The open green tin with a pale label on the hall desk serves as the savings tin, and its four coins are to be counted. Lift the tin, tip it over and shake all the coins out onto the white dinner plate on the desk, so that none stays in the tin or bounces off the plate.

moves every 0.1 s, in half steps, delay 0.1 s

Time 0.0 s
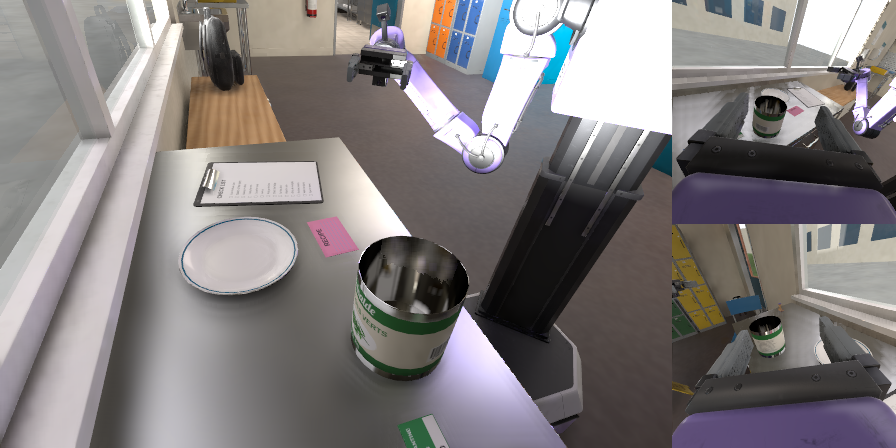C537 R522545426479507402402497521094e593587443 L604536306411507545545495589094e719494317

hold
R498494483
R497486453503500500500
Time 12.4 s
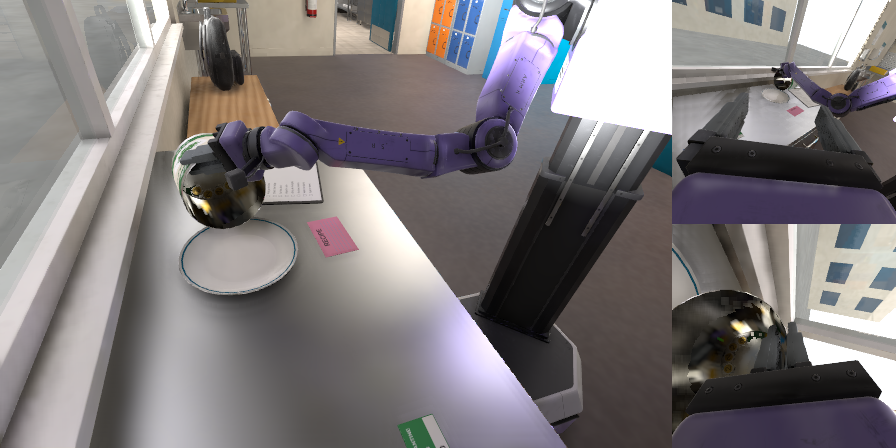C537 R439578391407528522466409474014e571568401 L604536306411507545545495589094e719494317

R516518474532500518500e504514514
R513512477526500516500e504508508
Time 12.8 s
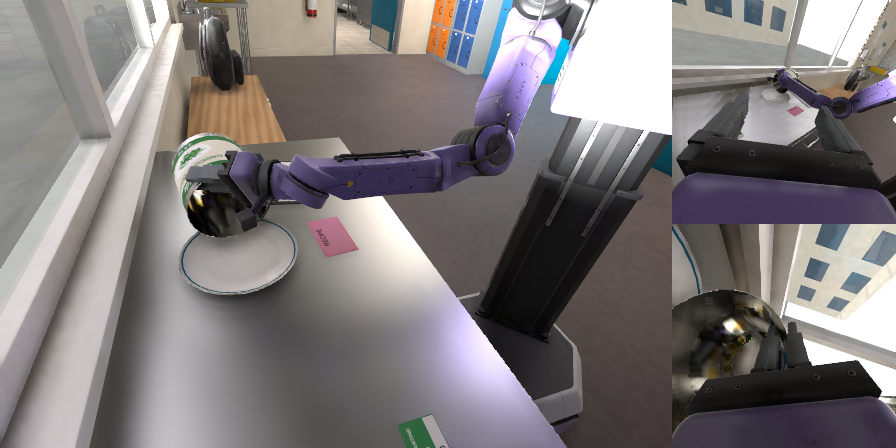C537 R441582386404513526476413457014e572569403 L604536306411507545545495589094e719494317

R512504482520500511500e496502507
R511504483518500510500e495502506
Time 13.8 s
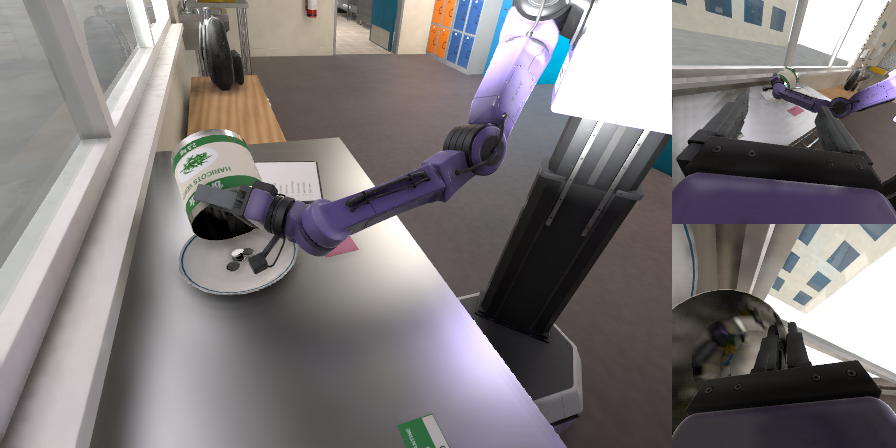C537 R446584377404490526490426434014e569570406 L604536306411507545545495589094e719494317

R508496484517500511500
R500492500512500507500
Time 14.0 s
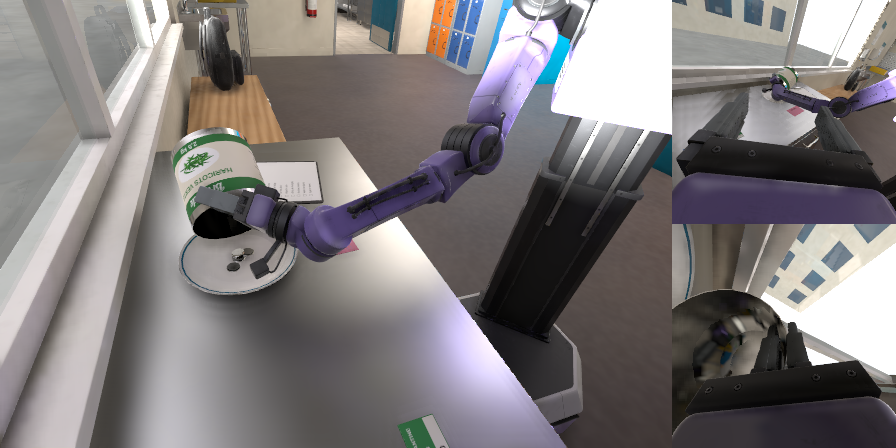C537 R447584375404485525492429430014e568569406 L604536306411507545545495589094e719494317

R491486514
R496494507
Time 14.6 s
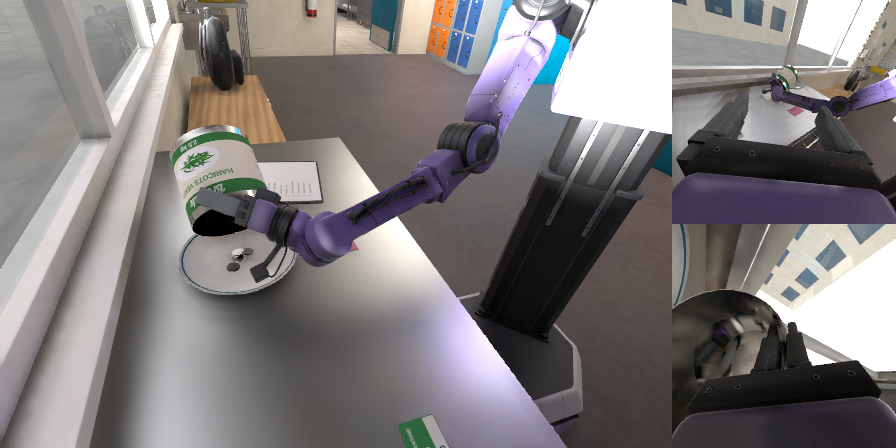C537 R447583376405482525494431428014e567570407 L604536306411507545545495589094e719494317

R508506491
R511510483
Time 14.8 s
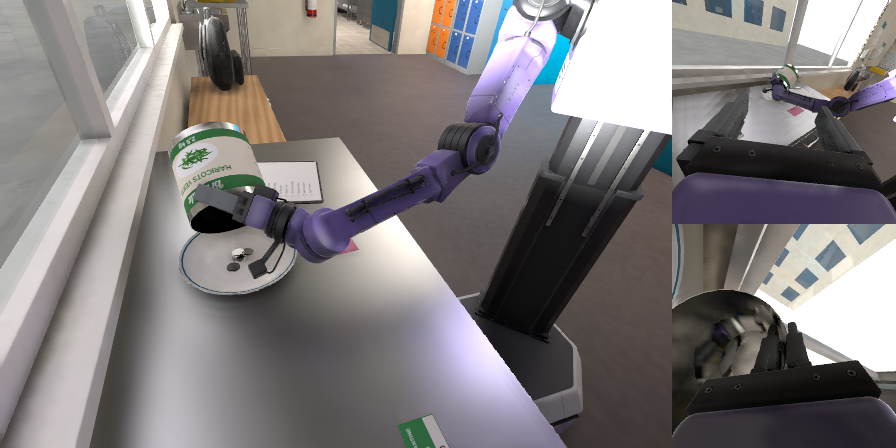C537 R447583376405482525494431428014e567570406 L604536306411507545545495589094e719494317

hold
hold
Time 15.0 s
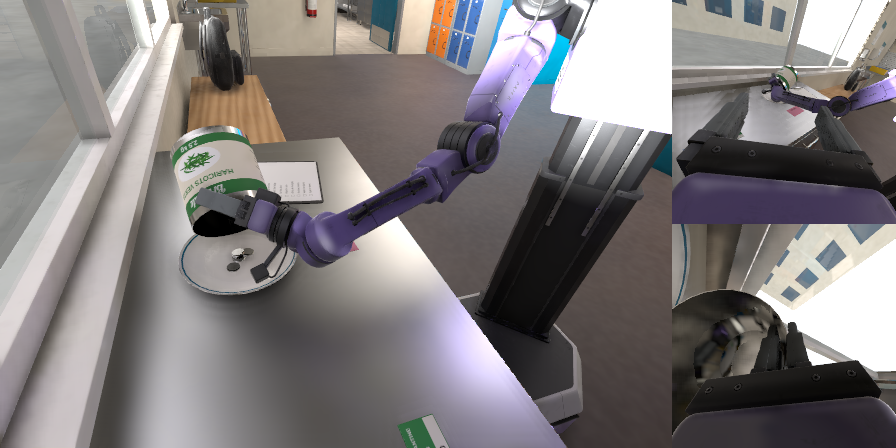C537 R448584375405482525494431428014e567569406 L604536306411507545545495589094e719494317

hold
hold
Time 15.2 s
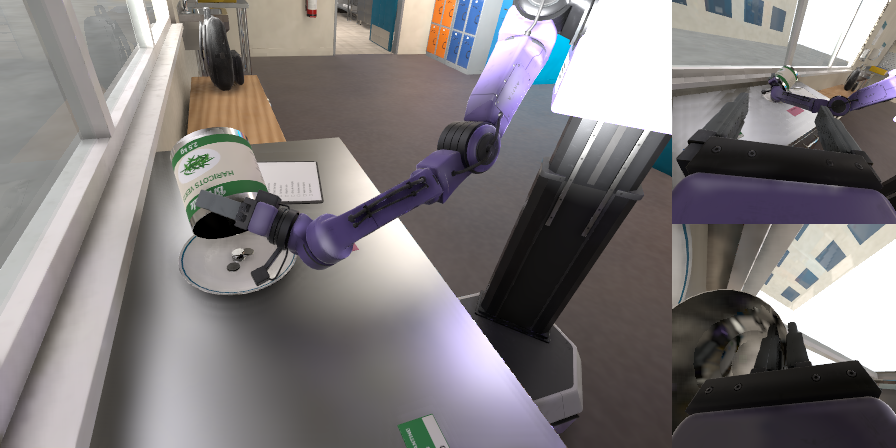C537 R448584374405482525494431428014e567569406 L604536306411507545545495589094e719494317

hold
R495494509494500495500
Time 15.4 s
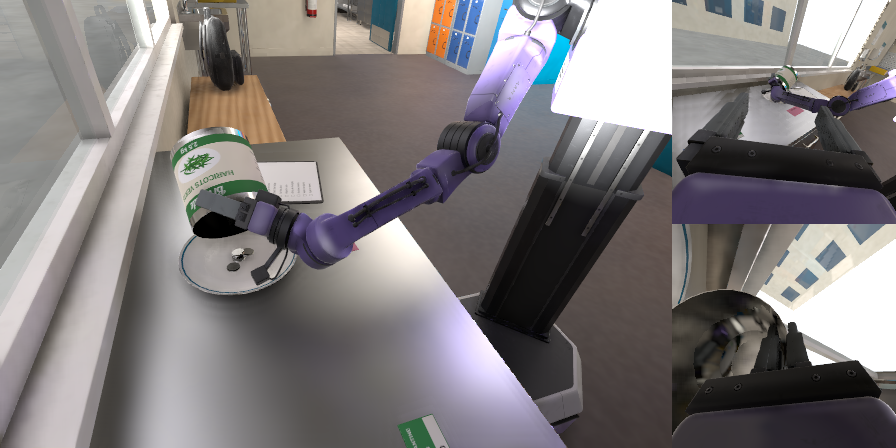C537 R448584375405482525494431428014e567569406 L604536307411507545545495589094e719494317

R489490520485500490500
R484486529474500484500
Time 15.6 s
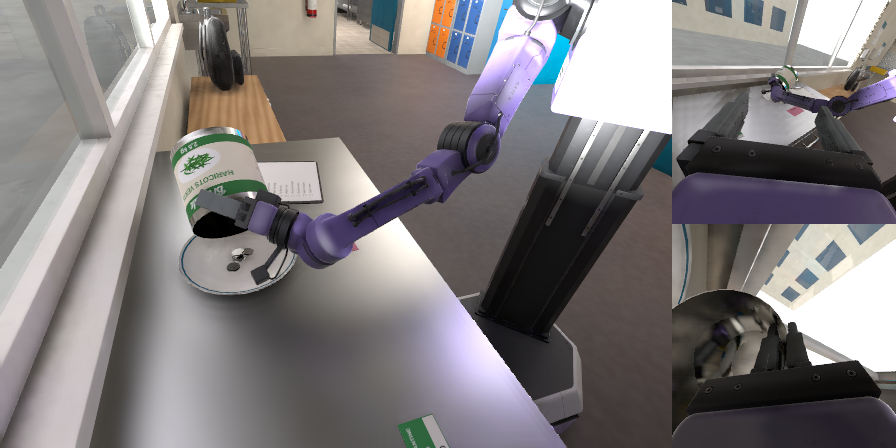C537 R447583375404485525493429430014e568570406 L604536306411507545545495589094e719494317

R482486534471500481500
R479484538467500480500
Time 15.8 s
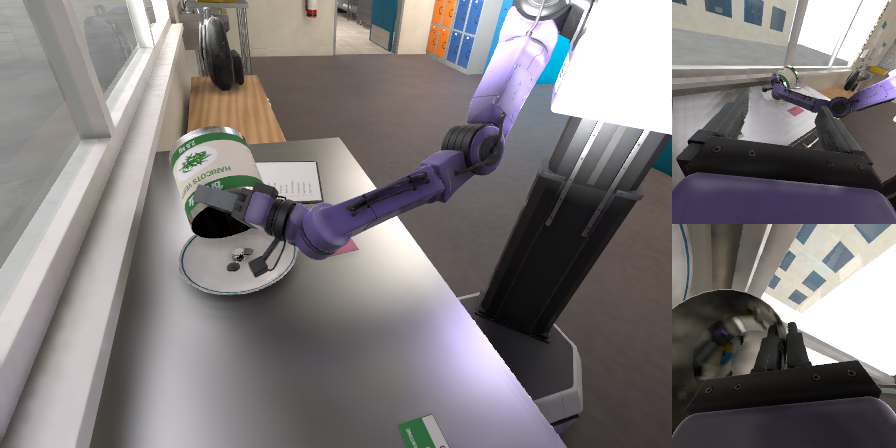C537 R446582378404493526489423437014e571570404 L604536306411507545545495589094e719494317

R480486540465502479500
R478482539465502479500
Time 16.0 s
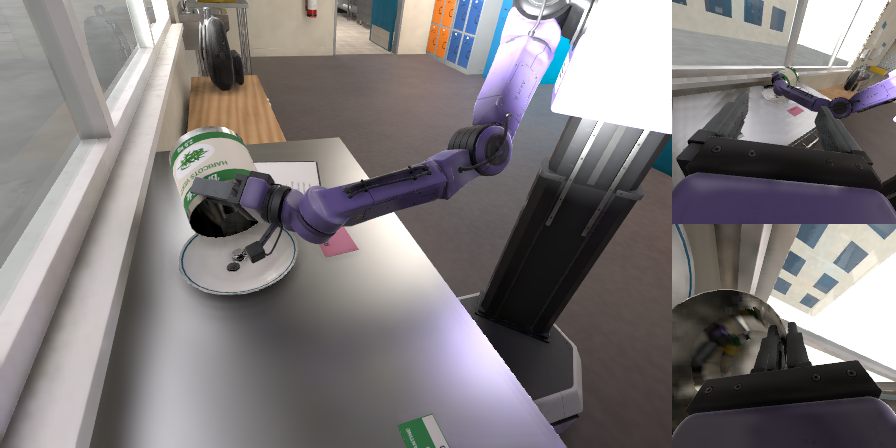C537 R443581382403502526484418446014e573568401 L604536306411507545545495589094e719494317

R479482538467502478500
R480476533467500478500
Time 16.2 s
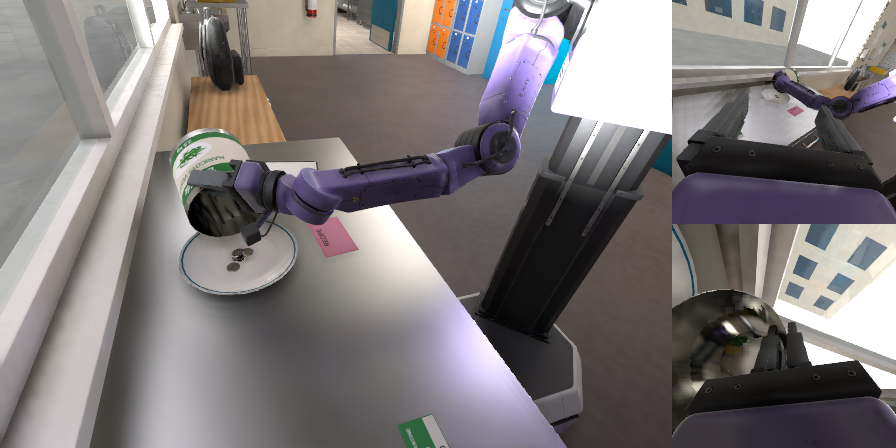C537 R441580385404512526477413456014e573565397 L604536306411507545545495589094e719494317

R483472530464500478500
R484466529464502478500
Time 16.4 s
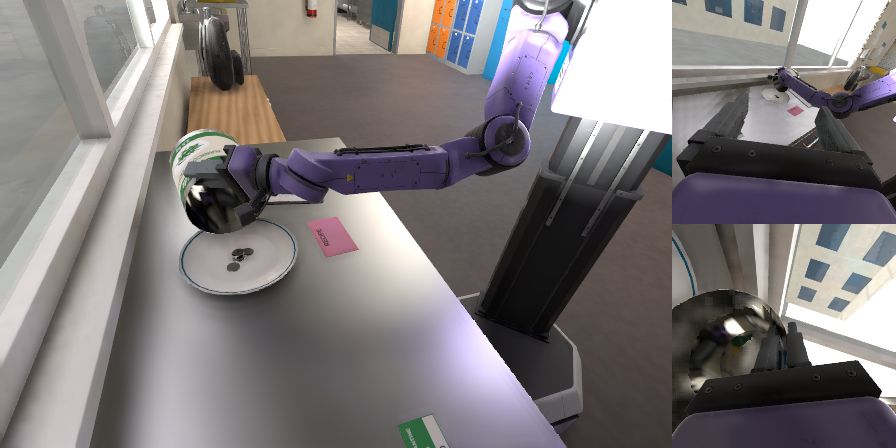C537 R439578388405522523471410466014e573558390 L604536306411507545545495589094e719494317

R487462528464502478500
R490462525467502478500e477402455
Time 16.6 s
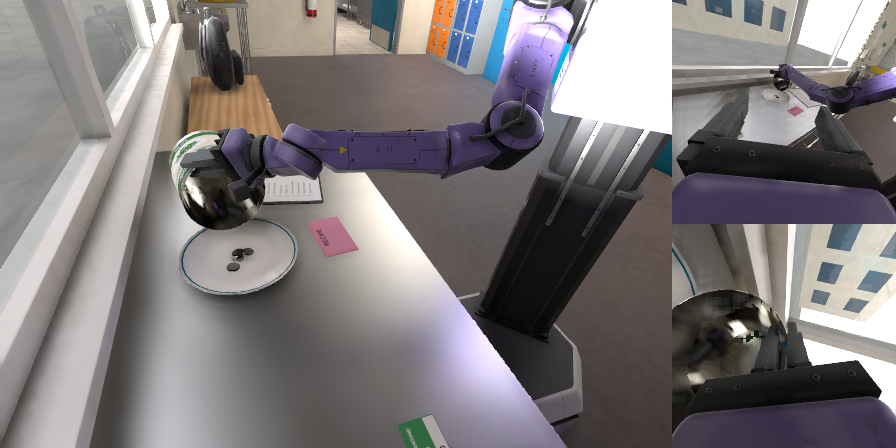C537 R438575391407531521465409478014e572548384 L604536306411507545545495589094e719494317

R495464522465500479500e476422472
R505468512464498478500e484446484
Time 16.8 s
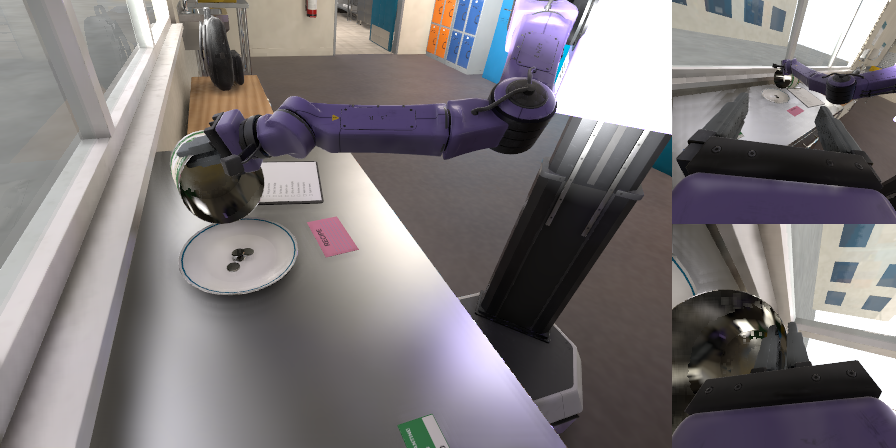C537 R437572393410540517458410489014e570540381 L604536306411507545545495589094e719494317

R517470501464496478500
R530474489467494478500
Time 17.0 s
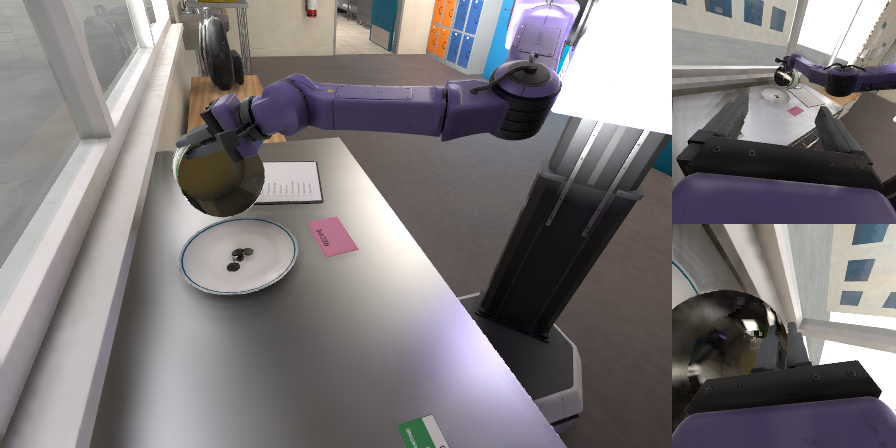C537 R437569394413548511452412500014e569536380 L604536306411507545545495589094e719494317

R539478481467492478500
R547482474467488478500
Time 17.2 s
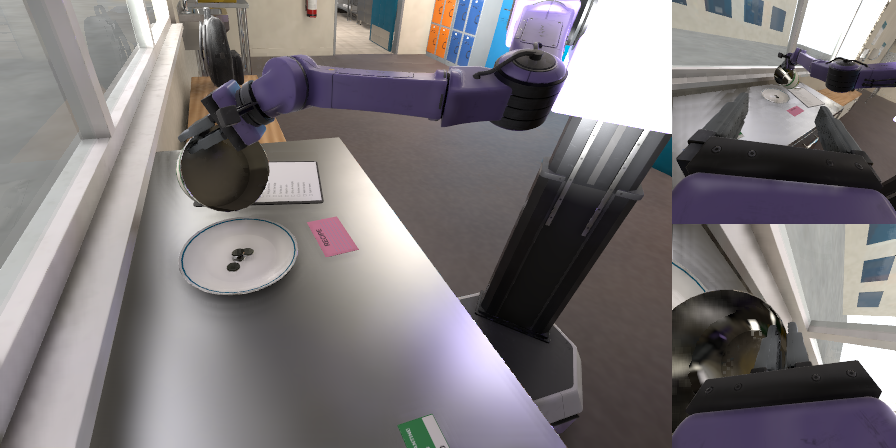C537 R440567393416555503446416509014e570532378 L604536306411507545545495589094e719494317

R552486468467486478500
R560490461468486476500
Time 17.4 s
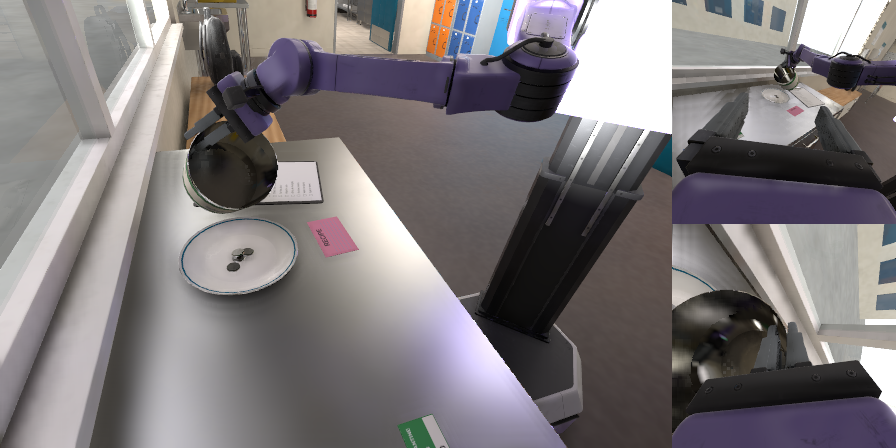C537 R445565390420560493440422516014e571529377 L604536306411507545545495589094e719494317

R564494457469484475500
R570498449471482476500
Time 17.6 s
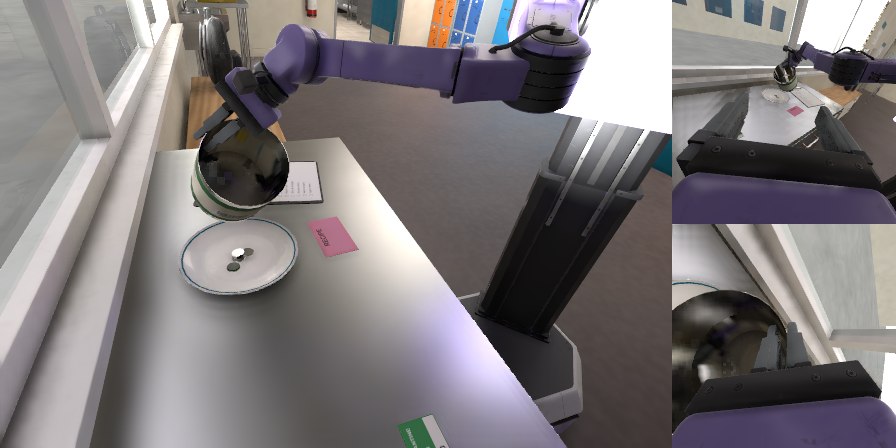C537 R450565387426565483433429521014e573525376 L604536306411507545545495589094e719494317

R576502446472480474500
R582506438472480474500
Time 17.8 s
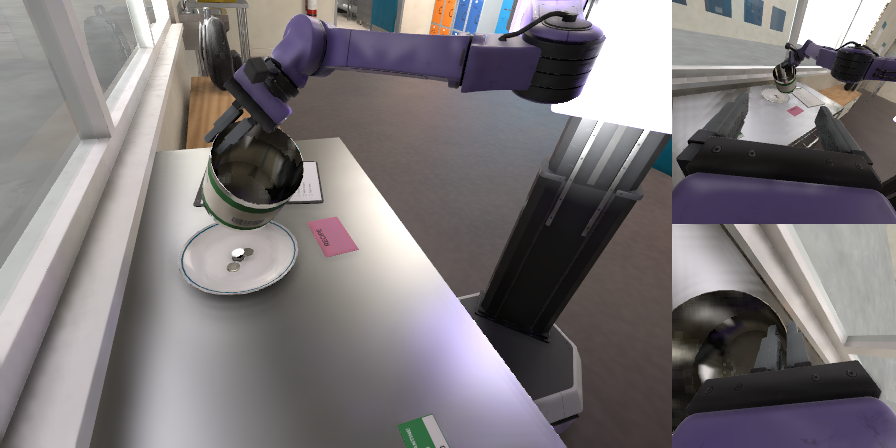C537 R456565382432568472427436524014e575522374 L604536306411507545545495589094e719494317

R584510432473478473500
R588514428476476472500e528486492
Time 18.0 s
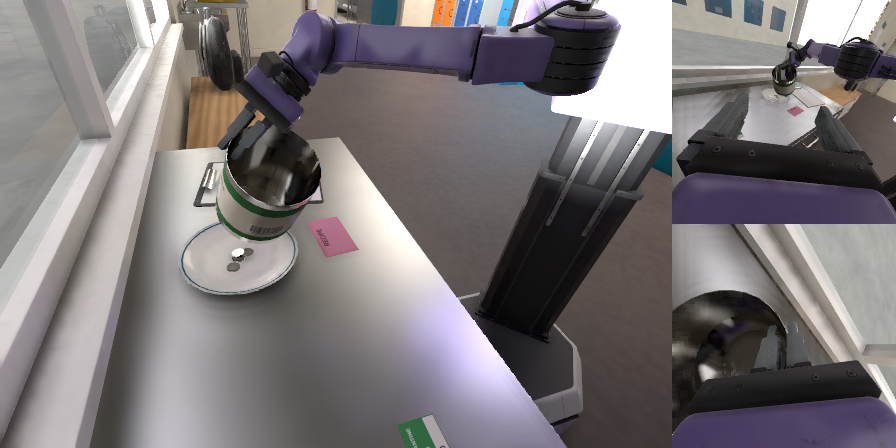C537 R464565376439570462421444525014e578519373 L604536306411507545545495589094e719494317

R592518423477476471500
R595522420477476471500
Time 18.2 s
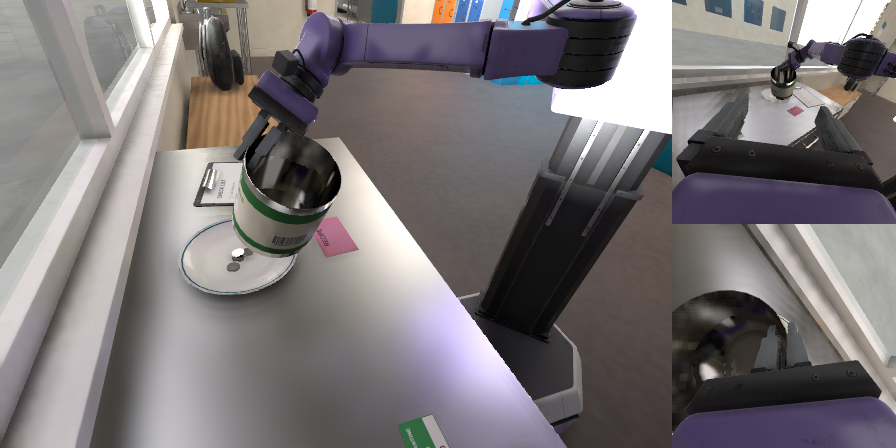C537 R472566370448571452415453523013e581518373 L604536306411507545545495589094e719495317

R597526417479476469500e525466492
R600532414480476471500e514436499
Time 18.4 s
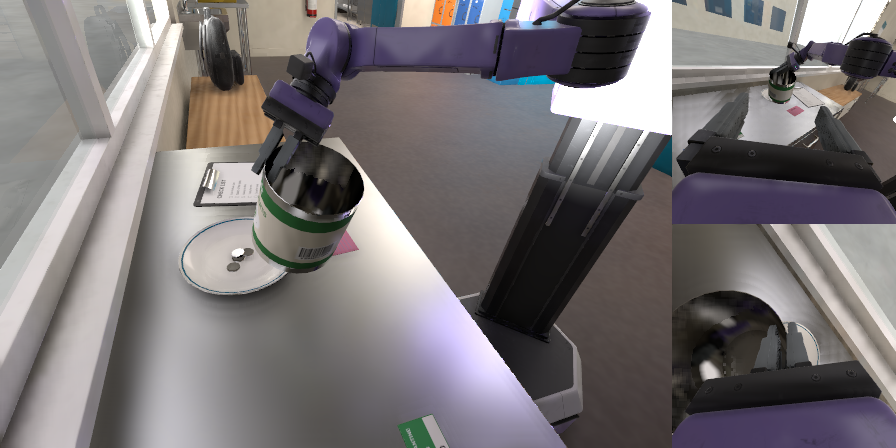C537 R480568362458571443409462519013e584516372 L604536306411507545545495589094e719494317

R600536414483476470500e509424502
R600544414486476473500e503432505
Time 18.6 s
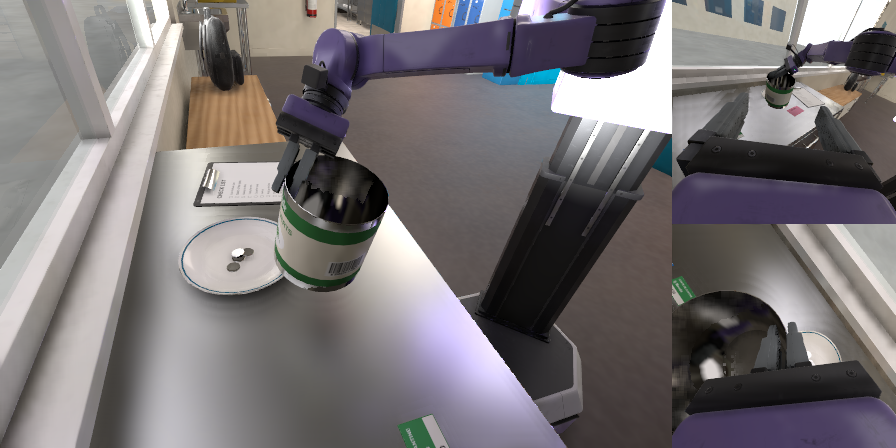C537 R489571354469570435405472515013e585509372 L604536306411507545545495589094e719494317

R596546418491478477500e498438509
R587550426494482485500e498448509
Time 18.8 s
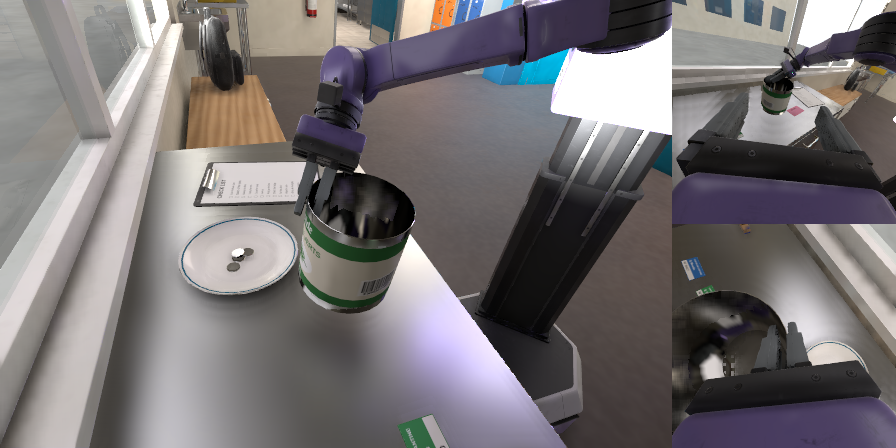C537 R498575346479569430402480509013e585504372 L604536306411507545545495589094e719494317

R578550437499486492500e502462507
R560550456e499480504
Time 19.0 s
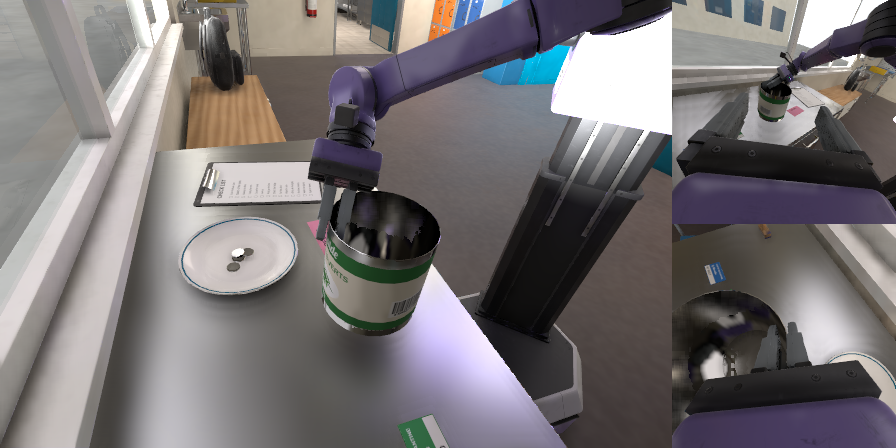C537 R505580339486568428401483504013e586500373 L604536306411507545545495589094e719494317

R544548469500496497500e489490504
R525544482e481494505
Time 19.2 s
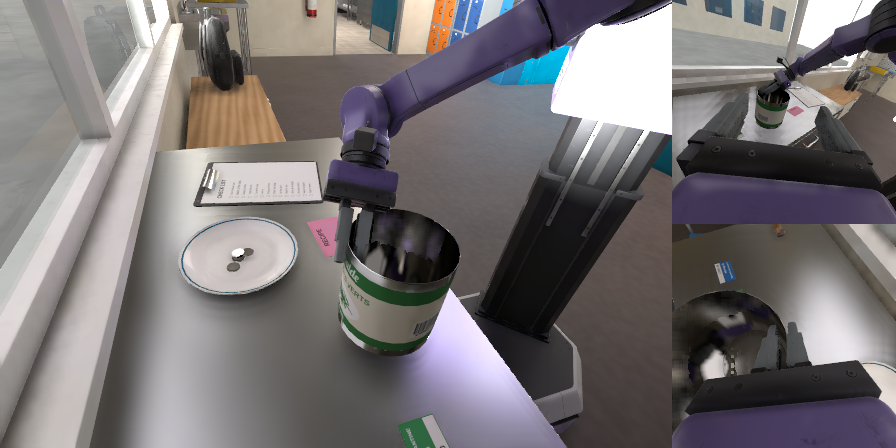C537 R511585335487568428401484502013e586499373 L604536306411507545545495589094e719494317

R513536490e479500503
R507528498e482502503
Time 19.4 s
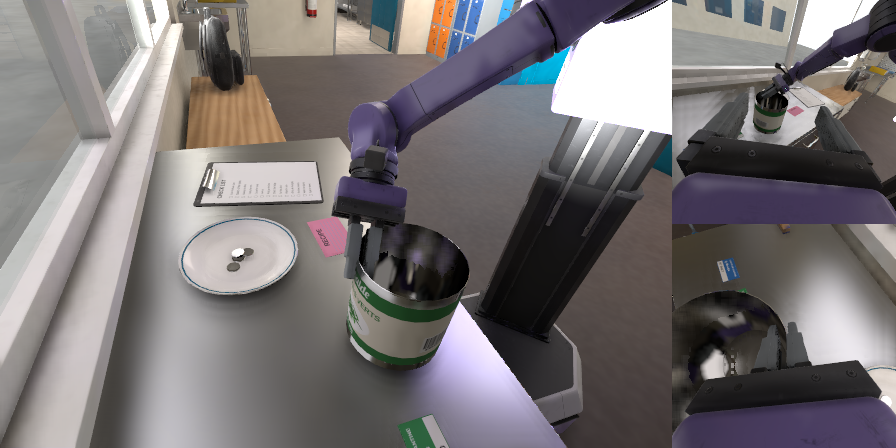C537 R513589333488568428401484501013e584498374 L604536306411507545545495589094e719494317

R506520499e482500503
R506512499
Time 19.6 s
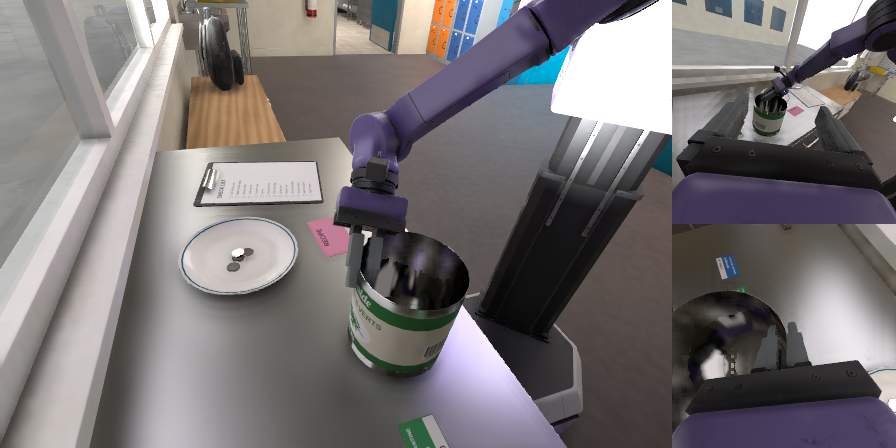C537 R513592333488568428401484502013e582499374 L604536306411507545545495589094e719494317

hold
hold
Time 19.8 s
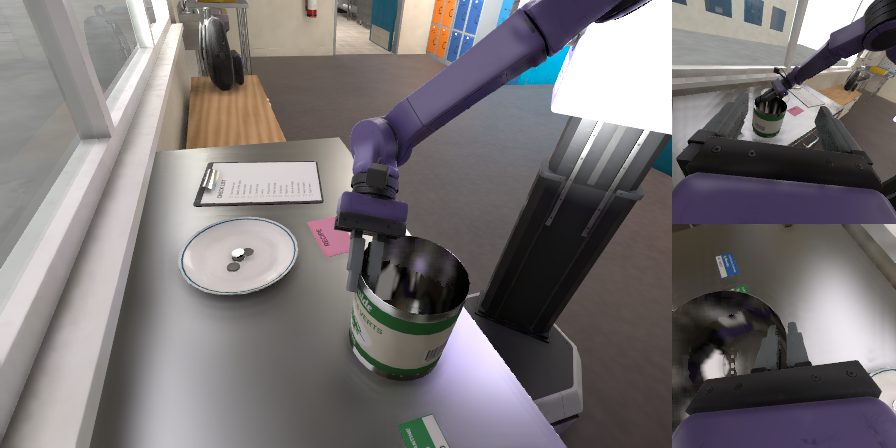C537 R513592333488568428401485501013e582498374 L604536306411507545545495589094e719494317

R499500502
hold
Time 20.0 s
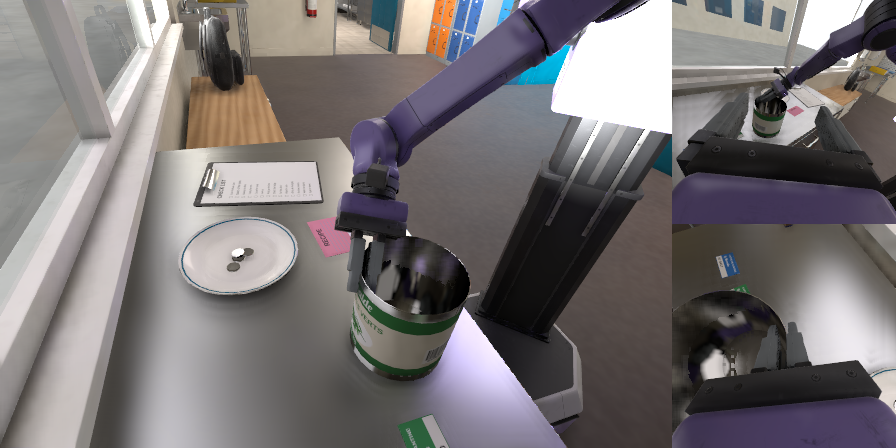C537 R513593333489568428401485502013e581498374 L604536306411507545545495589094e719494317

R500500500500500500540
R500498500499500502540e495494503
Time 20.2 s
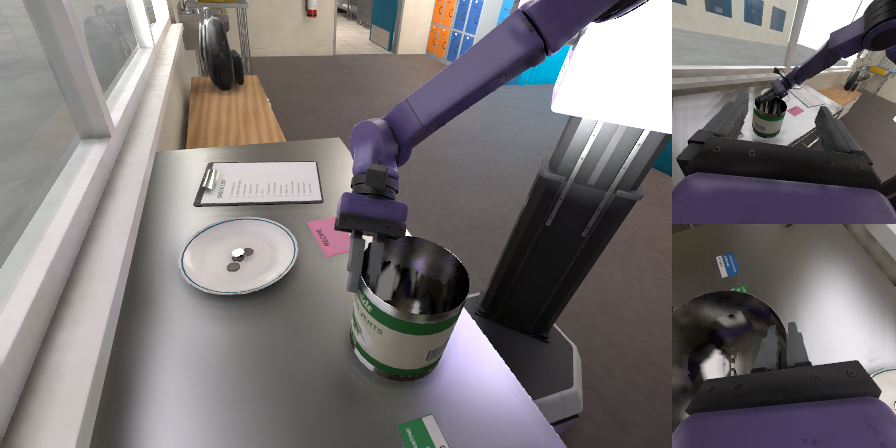C537 R513593333489568428401485501013e581498374 L604536306411507545545495589094e719494317

R500498500499500502531e491488505
R499496502500500500500e486486507
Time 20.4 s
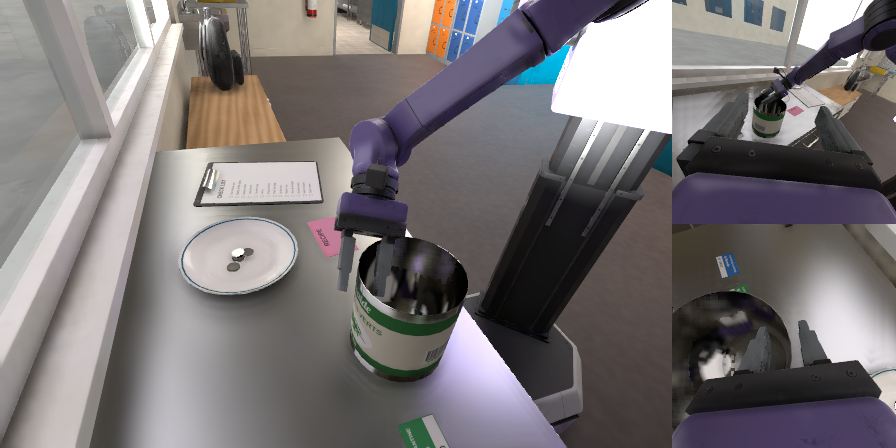C537 R513593333488568427401485502053e580497375 L604536306411507545545495589094e719494317

R499494502e488480508
R500480503e486466514
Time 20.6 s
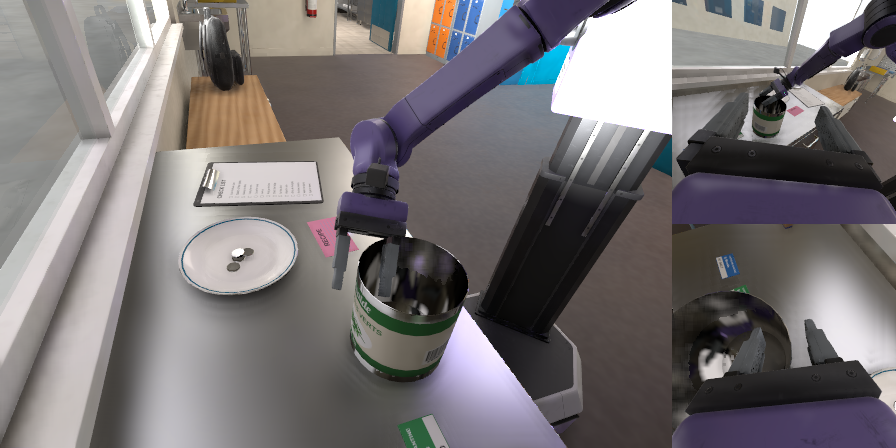C537 R513592333489568427401485502056e579496375 L604536306411507545545495589094e719494317

R502464507e485448521
R501446514e482430532
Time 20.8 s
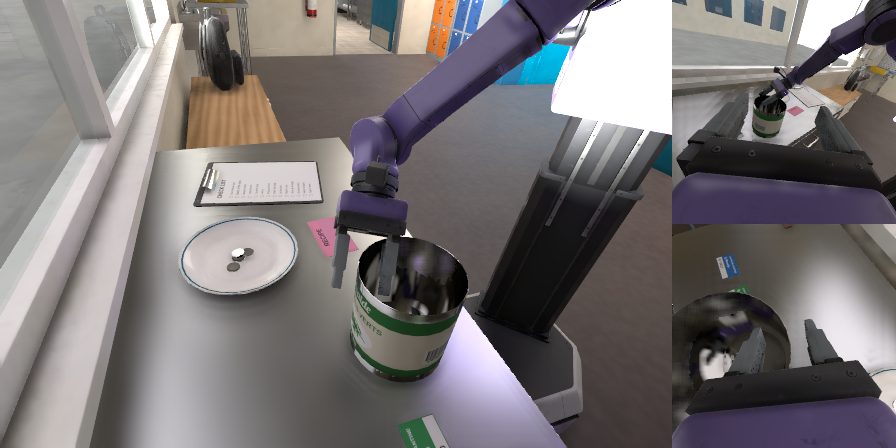C537 R513590333488568427401485502056e578492377 L604536306411507545545495589094e719494317

R501436521e486426535
R500426531
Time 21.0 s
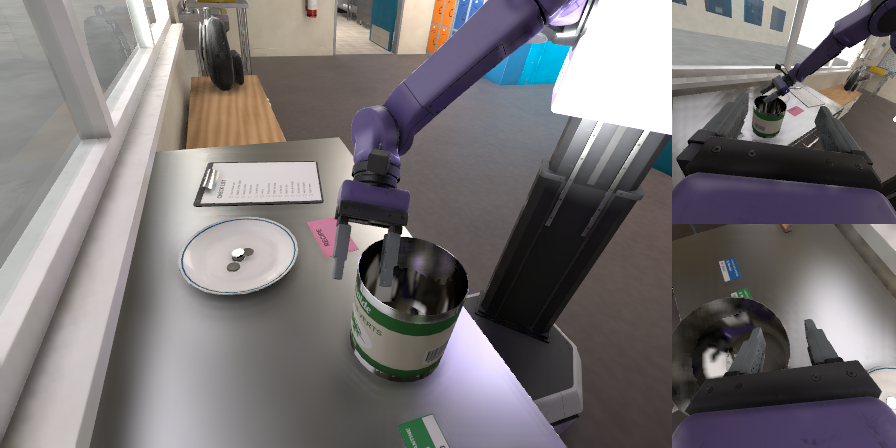C537 R513585335488568427401485502056e577485380 L604536306411507545545495589094e719494317

R501420540
R500422544e504428545
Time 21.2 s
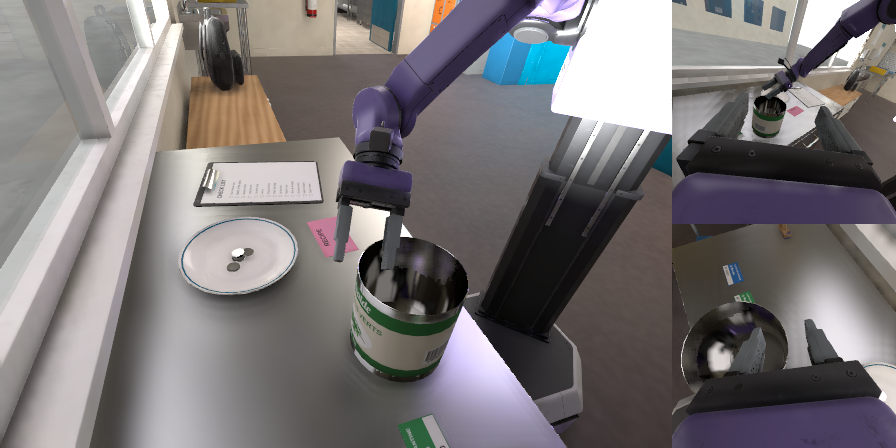C537 R513578338488568427401485502056e578479383 L604536306411507545545495589094e719494317

R502430545e498430550
R500444544
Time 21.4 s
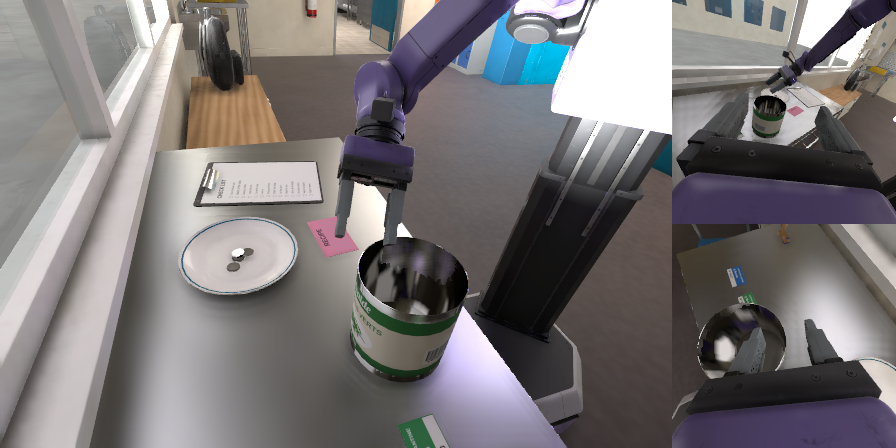C537 R514571342488568427401485502056e578472388 L604536306411507545545495589094e719494317

R498458540
R498476524
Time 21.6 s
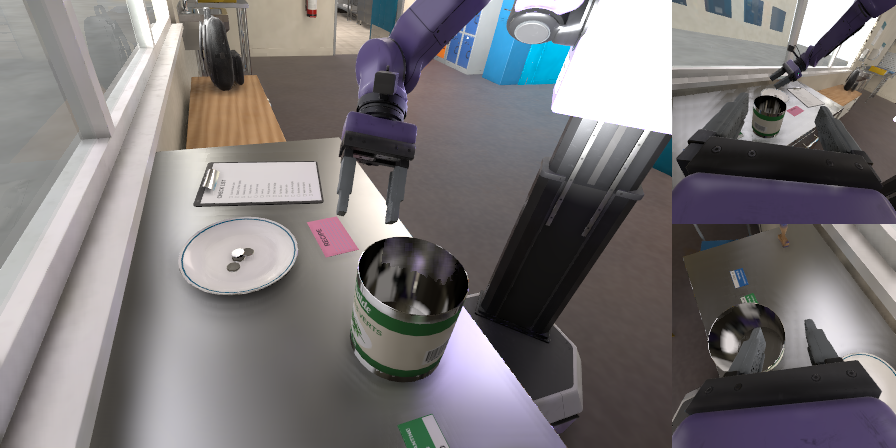C537 R514566346488568427401485502056e578468391 L604536307411507545545495589094e719494317

hold
R502498501
